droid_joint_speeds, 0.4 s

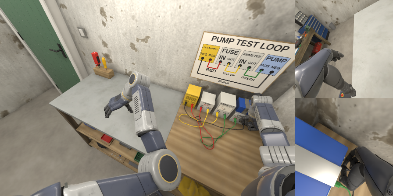R joints 59 60 -53 35 26 -77 96, 474 -642 33, 29 21 -93, -49 -80 -33, 2, tips 16 35 105, 18 58 109, 7 45 63, -10 43 56, -22 42 51. L joints -62 68 68 75 81 97 -104, 499 113 196, 0 -1 -100, -3 -100 1, 96, tips 15 12 123, 21 -106 124, 4 -106 125, -13 -107 122, -28 -104 102. Torso joints 674. Base. Camera 113 -8 687, 70 -4 -72, -6 -100 0

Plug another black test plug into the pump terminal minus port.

[0.22, -0.07, -0.13, 0.42, 0.00, -0.18, 0.07, 0.86, -0.001, -0.015, 0.004, -0.003, 0.021, -0.003, 0.000, -0.004, 0.015, 0.001, -0.002, 0.006, 0.000, -0.004, 0.008, -0.01, 0.00, 0.00, 0.03, 0.00, 0.00, -0.01, 0.00, 0.000, 0.000, 0.000, 0.000, 0.000, 0.000, 0.000, 0.000, 0.000, 0.000, 0.000, 0.000, 0.000, 0.000, 0.000, -0.001, 0.000, 0.000, 0.000]
